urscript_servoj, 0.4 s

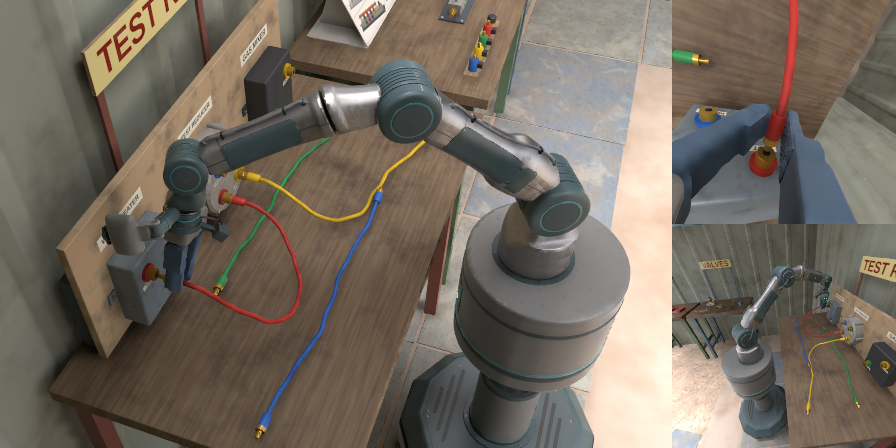R joints -30 43 66 13 58 24, 642 411 169, 11 28 -95, -2 96 28, 16. Torso joints 130. Base. Camera 58 1132 1259, 24 -64 -73, -94 -34 0
servoj([-0.5279, 0.7504, 1.1466, 0.2235, 1.0117, 0.4261])
rq_move(209)
set_torso([0.130])
set_base([0.000, 0.000, 0.0000])

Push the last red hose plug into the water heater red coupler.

servoj([-0.5196, 0.7787, 1.0944, 0.2226, 1.0356, 0.4231])
rq_move(254)
set_base([0.000, 0.000, 0.0002])
